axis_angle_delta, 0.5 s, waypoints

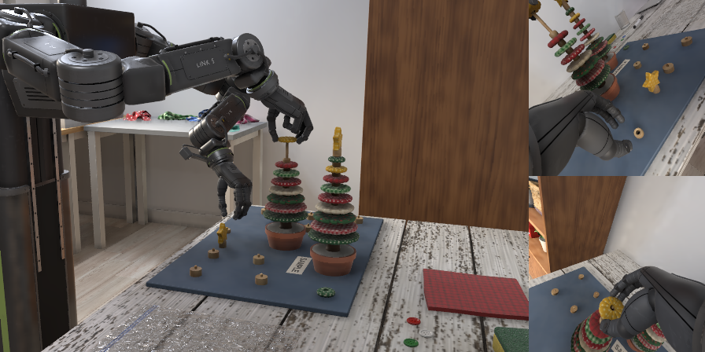R 553 -7 242, -11 31 -94, 94 34 0, 34, tips 13 16 105, 20 62 106, 5 63 105, -8 35 47, -18 35 43. L 410 47 52, -1 -12 -99, -94 35 -3, 25, tips 13 -20 105, 20 -58 106, 6 -58 105, -8 -34 55, -18 -33 50. Base. Camera 843 -1085 409, -29 93 -22, 95 30 1

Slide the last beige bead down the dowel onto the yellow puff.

right position: 0.0 0.0 -3.1; gripper: 1.9; thumb: 0.0 0.6 -0.1; index: -0.1 -0.3 -0.1; middle: 0.0 -0.3 0.0; ring: 0.0 0.0 0.1; little: 0.0 -0.1 0.1
left position: -0.4 -1.5 -2.6; gripper: 2.6; thumb: 0.0 0.0 0.0; index: 0.0 0.1 0.0; middle: 0.0 -0.1 0.0; ring: 0.0 0.0 0.0; little: 0.0 0.0 0.0
base: 0.0 0.0 0.0
